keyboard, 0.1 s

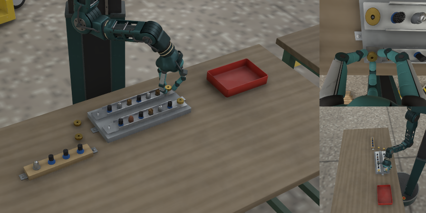R 75 1183 1592, -1 100 0, -100 -1 -5, 28, tips 0 -23 152, 19 11 152, -19 11 152. Base. Camera 1229, 2 63 78, 100 -4 0

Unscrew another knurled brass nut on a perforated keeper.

> e1 x9
